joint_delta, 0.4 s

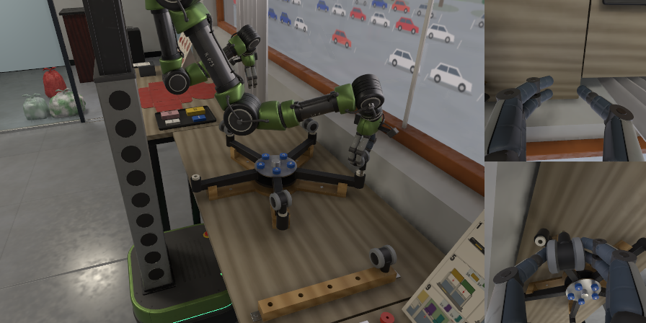R joints 29 18 91 32 -90 129, 554 -417 183, -8 2 -100, -87 -49 6, 41, tips 0 -29 144, 12 29 146, -12 29 146. L joints 0 -3 123 -44 -103 -111, 448 299 223, 11 5 -99, 10 99 6, 36, tips 0 27 145, 12 -26 146, -12 -27 147. Torso joints 658. Base. Camera -82 -1220 740, 26 83 -50, 95 -32 -3

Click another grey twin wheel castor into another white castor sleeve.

R432528434506532489485t500536484i500470489m500470489 L500499501500500500501t500500500i500500500m500499500 B500500500
